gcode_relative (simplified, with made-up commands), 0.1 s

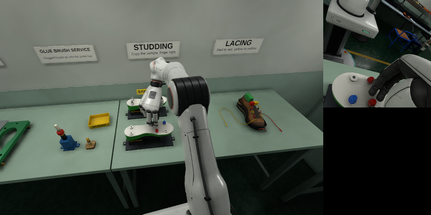R 597 41 145, 0 0 -100, -85 53 0, 21, tips 22 44 177, 34 87 178, 9 87 178, -14 58 84, -31 57 76. Base. Camera 24 138 761, 73 -17 -67, -22 -97 0

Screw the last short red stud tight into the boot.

G91 G1 X-0.3 Y-0.6 Z-0.5 A0.0 B0.0 C0.0 S21.6
M100 (little) -0.5 0.6 -1.0
